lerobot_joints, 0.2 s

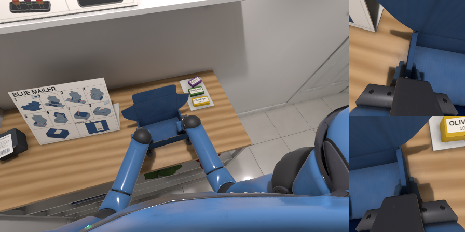R joints -6 -2 92 -1 -62 3, 522 -173 22, 48 3 -87, 6 -100 0, 16. L joints -28 3 87 -19 -68 35, 508 58 21, 47 9 -88, 7 -100 -6, 18. Torso joints 830. Base. Camera 87 -16 862, 51 -13 -85, -25 -97 0
{"right_j1.pos": -6.0, "right_j2.pos": -2.1, "right_j3.pos": 92.4, "right_j4.pos": -1.4, "right_j5.pos": -61.6, "right_j6.pos": 2.7, "right_grip.pos": 17, "left_j1.pos": -28.4, "left_j2.pos": 3.1, "left_j3.pos": 86.6, "left_j4.pos": -18.7, "left_j5.pos": -68.2, "left_j6.pos": 35.1, "left_grip.pos": 19, "t1.pos": 830.3, "forward.pos": 0.0, "left.pos": 0.0, "turn_left.pos": 0.0}

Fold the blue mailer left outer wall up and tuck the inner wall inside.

{"right_j1.pos": -5.6, "right_j2.pos": -1.7, "right_j3.pos": 90.9, "right_j4.pos": -0.7, "right_j5.pos": -59.7, "right_j6.pos": 1.7, "right_grip.pos": 26, "left_j1.pos": -28.0, "left_j2.pos": 2.3, "left_j3.pos": 86.1, "left_j4.pos": -18.8, "left_j5.pos": -64.9, "left_j6.pos": 36.5, "left_grip.pos": 25, "t1.pos": 828.5, "forward.pos": 0.1, "left.pos": -0.1, "turn_left.pos": 0.0}
